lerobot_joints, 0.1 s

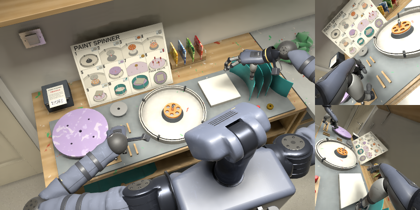R joints 69 75 -68 97 119 -52 -45, 541 -322 179, 15 20 -97, 57 78 25, 96, tips 15 -12 123, 24 105 124, 6 106 125, -10 40 66, -21 39 60. L joints 42 69 -57 140 38 -75 62, 417 229 81, 0 1 -100, -99 11 0, 19, tips 16 -22 106, 17 -69 108, 6 -44 75, -10 -40 66, -21 -39 60. Torso joints 676. Base. Camera -208 246 1199, 56 -15 -82, -30 -95 -3
{"right_j1.pos": 69.5, "right_j2.pos": 75.4, "right_j3.pos": -67.9, "right_j4.pos": 96.7, "right_j5.pos": 118.6, "right_j6.pos": -51.7, "right_j7.pos": -44.8, "right_grip.pos": 100, "right_thumb_x.pos": 15.1, "right_thumb_y.pos": -12.3, "right_thumb_z.pos": 123.0, "right_index_x.pos": 23.9, "right_index_y.pos": 105.4, "right_index_z.pos": 124.3, "right_middle_x.pos": 5.9, "right_middle_y.pos": 106.3, "right_middle_z.pos": 125.3, "right_ring_x.pos": -10.2, "right_ring_y.pos": 40.1, "right_ring_z.pos": 66.2, "right_little_x.pos": -21.1, "right_little_y.pos": 38.6, "right_little_z.pos": 60.0, "left_j1.pos": 42.1, "left_j2.pos": 69.2, "left_j3.pos": -57.4, "left_j4.pos": 139.6, "left_j5.pos": 37.7, "left_j6.pos": -74.8, "left_j7.pos": 62.2, "left_grip.pos": 20, "left_thumb_x.pos": 16.4, "left_thumb_y.pos": -22.2, "left_thumb_z.pos": 106.5, "left_index_x.pos": 17.1, "left_index_y.pos": -69.1, "left_index_z.pos": 107.7, "left_middle_x.pos": 6.2, "left_middle_y.pos": -43.5, "left_middle_z.pos": 74.7, "left_ring_x.pos": -9.8, "left_ring_y.pos": -40.2, "left_ring_z.pos": 66.5, "left_little_x.pos": -20.9, "left_little_y.pos": -38.6, "left_little_z.pos": 59.7, "t1.pos": 676.2, "forward.pos": 0.0, "left.pos": 0.0, "turn_left.pos": 0.0}

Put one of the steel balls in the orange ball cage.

{"right_j1.pos": 69.5, "right_j2.pos": 75.3, "right_j3.pos": -67.9, "right_j4.pos": 96.6, "right_j5.pos": 118.6, "right_j6.pos": -51.8, "right_j7.pos": -44.8, "right_grip.pos": 100, "right_thumb_x.pos": 14.9, "right_thumb_y.pos": -12.0, "right_thumb_z.pos": 123.1, "right_index_x.pos": 23.5, "right_index_y.pos": 105.5, "right_index_z.pos": 124.3, "right_middle_x.pos": 5.5, "right_middle_y.pos": 106.3, "right_middle_z.pos": 125.3, "right_ring_x.pos": -10.4, "right_ring_y.pos": 40.6, "right_ring_z.pos": 66.3, "right_little_x.pos": -20.8, "right_little_y.pos": 38.6, "right_little_z.pos": 60.0, "left_j1.pos": 36.3, "left_j2.pos": 79.4, "left_j3.pos": -57.6, "left_j4.pos": 139.6, "left_j5.pos": 36.5, "left_j6.pos": -62.2, "left_j7.pos": 61.0, "left_grip.pos": 17, "left_thumb_x.pos": 17.0, "left_thumb_y.pos": -24.7, "left_thumb_z.pos": 105.5, "left_index_x.pos": 17.6, "left_index_y.pos": -65.6, "left_index_z.pos": 106.2, "left_middle_x.pos": 6.2, "left_middle_y.pos": -43.5, "left_middle_z.pos": 72.6, "left_ring_x.pos": -9.9, "left_ring_y.pos": -40.2, "left_ring_z.pos": 64.4, "left_little_x.pos": -20.6, "left_little_y.pos": -39.1, "left_little_z.pos": 58.7, "t1.pos": 676.1, "forward.pos": 0.0, "left.pos": 0.0, "turn_left.pos": 0.0}
